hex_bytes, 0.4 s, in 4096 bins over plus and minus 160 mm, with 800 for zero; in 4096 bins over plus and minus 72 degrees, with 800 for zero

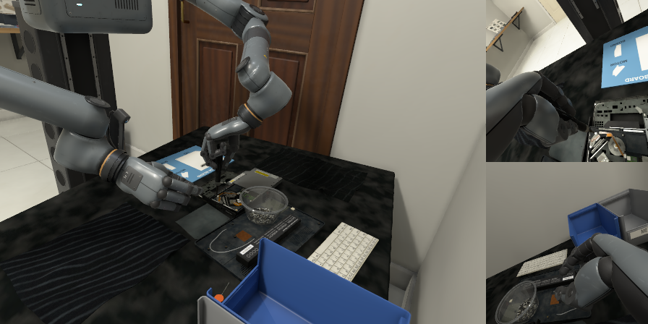R -83 318 511, 72 50 48, 55 -1 -83, 8, tips 17 29 123, 25 64 125, 6 44 75, -13 40 67. L -37 337 679, -5 100 -5, 100 5 -1, 8, tips 17 -34 123, 24 -58 124, 6 -59 124, -14 -43 56. Base. Camera 960, 3 44 90, 100 -7 0

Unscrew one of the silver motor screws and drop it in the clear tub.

800800800800800800E9A8008008008008008008008008008008008007EE81880F856831D8CFFF800800800800800800800800800800800800800800800
